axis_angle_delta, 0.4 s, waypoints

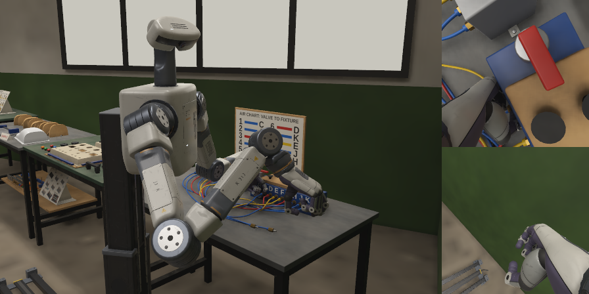R 498 -257 317, 0 0 -100, 100 0 0, 16, tips 17 25 106, 17 69 108, 6 44 74, -10 41 66, -22 40 60. L 315 679 33, 66 -26 -70, 62 -34 71, 0, tips 13 -36 105, 18 -58 107, 7 -45 63, -10 -43 56, -22 -42 51. Base. Camera 479 -1259 728, -19 96 -22, 98 20 0

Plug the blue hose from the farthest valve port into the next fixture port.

right position: 0.2 0.1 -0.1; rotation: -0.63 0.77 -0.06 0.1; gripper: 1.6; thumb: 0.0 -0.1 0.0; index: -0.1 0.0 0.0; middle: 0.0 0.0 0.0; ring: 0.0 0.0 -0.1; little: 0.0 0.0 0.0
left position: 0.7 0.6 0.2; rotation: -0.14 -0.96 -0.25 6.8; thumb: 0.6 -2.1 -1.5; index: 0.6 2.5 -2.0; middle: 0.0 0.0 0.0; ring: 0.0 0.0 0.0; little: 0.1 0.1 0.1
base: 0.0 0.0 0.0
